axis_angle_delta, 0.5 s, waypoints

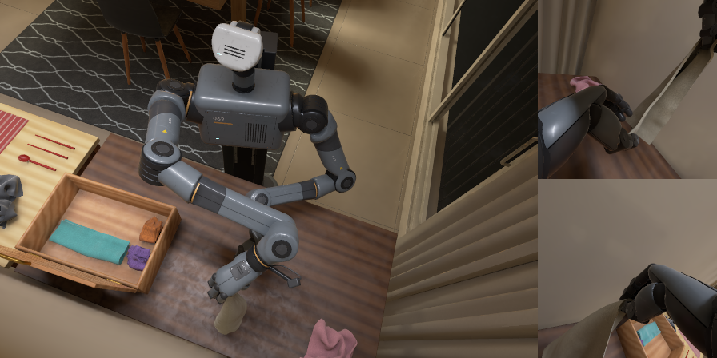R 636 10 1192, 18 -26 -95, 52 -79 31, 0, tips 16 43 122, 24 55 124, 6 55 124, -13 49 121. L 528 43 1003, 68 -56 -47, -64 -77 0, 34, tips 16 -22 124, 26 -72 125, 6 -72 125, -15 -73 121. Base. Camera 752 59 2074, -45 4 -89, -6 100 8

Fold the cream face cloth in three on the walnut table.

right position: 0.0 0.0 0.0; thumb: 0.5 2.5 -1.2; index: -0.1 -1.8 -0.8; middle: 0.0 -0.8 -0.5; ring: 0.0 0.1 0.0
left position: 2.9 -1.1 -1.3; rotation: -0.06 -0.73 -0.68 0.3; gripper: 3.4; thumb: 0.0 0.0 0.0; index: 0.0 0.0 0.0; ring: 0.0 0.0 0.0
base: 0.0 0.0 0.1
